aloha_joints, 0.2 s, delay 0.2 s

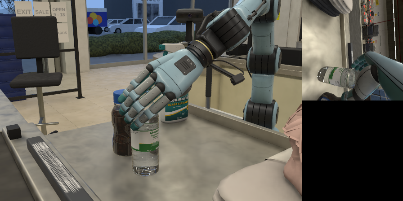R joints 62 12 14 78 -52 41 12, 477 -734 139, -59 -34 -73, 50 -86 0, 85, tips 18 4 148, 25 107 149, 5 107 149, -15 109 145, -33 110 128. Camera 1009 -1073 340, -81 53 -26, 55 83 -1
[1.090, 0.213, 0.247, 1.367, -0.904, 0.718, 0.213, 0.75, 0.018, 0.004, 0.148, 0.025, 0.107, 0.149, 0.005, 0.107, 0.149, -0.015, 0.109, 0.145, -0.033, 0.110, 0.128]

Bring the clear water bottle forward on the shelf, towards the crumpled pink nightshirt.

[1.090, 0.207, 0.273, 1.390, -0.944, 0.690, 0.267, 0.63, 0.018, 0.010, 0.148, 0.025, 0.100, 0.149, 0.005, 0.098, 0.149, -0.015, 0.101, 0.145, -0.033, 0.100, 0.130]
